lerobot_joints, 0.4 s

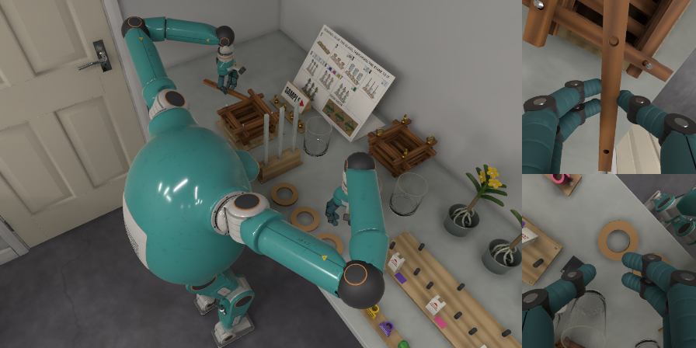R joints 95 102 -68 134 112 -90 -80, 305 -313 206, -1 -1 -100, -70 71 0, 25, tips 0 -22 146, 12 21 147, -12 20 146. L joints 77 110 -69 119 -76 80 -127, 340 434 148, 0 1 -100, -91 -42 0, 12, tips 0 16 145, 12 -13 146, -12 -13 147. Torso joints 474. Base. Camera -232 -705 1178, 34 53 -78, 85 -53 1
{"right_j1.pos": 95.2, "right_j2.pos": 102.1, "right_j3.pos": -68.1, "right_j4.pos": 134.0, "right_j5.pos": 111.8, "right_j6.pos": -89.6, "right_j7.pos": -80.2, "right_grip.pos": 20, "right_thumb_x.pos": 0.0, "right_thumb_y.pos": -21.9, "right_thumb_z.pos": 145.7, "right_index_x.pos": 11.5, "right_index_y.pos": 21.0, "right_index_z.pos": 146.7, "right_middle_x.pos": -11.5, "right_middle_y.pos": 20.4, "right_middle_z.pos": 146.2, "left_j1.pos": 77.2, "left_j2.pos": 109.8, "left_j3.pos": -69.3, "left_j4.pos": 119.3, "left_j5.pos": -75.7, "left_j6.pos": 79.9, "left_j7.pos": -126.7, "left_grip.pos": 9, "left_thumb_x.pos": 0.0, "left_thumb_y.pos": 15.5, "left_thumb_z.pos": 144.9, "left_index_x.pos": 11.5, "left_index_y.pos": -13.2, "left_index_z.pos": 146.3, "left_middle_x.pos": -11.5, "left_middle_y.pos": -13.4, "left_middle_z.pos": 146.6, "t1.pos": 474.3, "forward.pos": 0.0, "left.pos": 0.0, "turn_left.pos": 0.0}

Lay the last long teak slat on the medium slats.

{"right_j1.pos": 95.0, "right_j2.pos": 101.9, "right_j3.pos": -68.3, "right_j4.pos": 133.9, "right_j5.pos": 111.6, "right_j6.pos": -89.4, "right_j7.pos": -80.2, "right_grip.pos": 20, "right_thumb_x.pos": 0.0, "right_thumb_y.pos": -21.3, "right_thumb_z.pos": 145.7, "right_index_x.pos": 11.5, "right_index_y.pos": 20.5, "right_index_z.pos": 146.6, "right_middle_x.pos": -11.5, "right_middle_y.pos": 20.5, "right_middle_z.pos": 146.2, "left_j1.pos": 86.9, "left_j2.pos": 100.1, "left_j3.pos": -72.7, "left_j4.pos": 129.2, "left_j5.pos": -77.4, "left_j6.pos": 82.2, "left_j7.pos": -125.6, "left_grip.pos": 0, "left_thumb_x.pos": 0.0, "left_thumb_y.pos": -10.3, "left_thumb_z.pos": 131.4, "left_index_x.pos": 11.5, "left_index_y.pos": 6.8, "left_index_z.pos": 136.4, "left_middle_x.pos": -11.5, "left_middle_y.pos": 7.0, "left_middle_z.pos": 137.3, "t1.pos": 475.1, "forward.pos": 0.0, "left.pos": 0.0, "turn_left.pos": 0.0}
